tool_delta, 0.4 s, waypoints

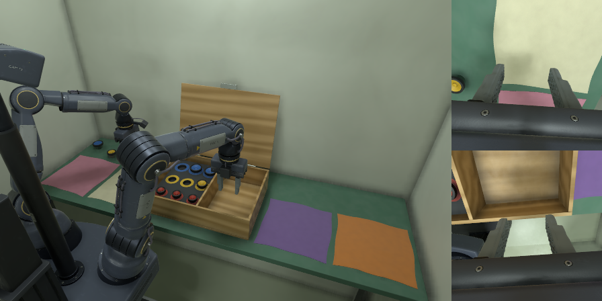R 11 653 782, 0 100 0, 94 0 -33, 48. L -414 697 1085, 0 100 0, -32 0 -95, 57. Base. Camera 846, 0 54 84, 100 0 0

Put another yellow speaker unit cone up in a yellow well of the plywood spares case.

R500500500 L418372539501500486510 B500500500
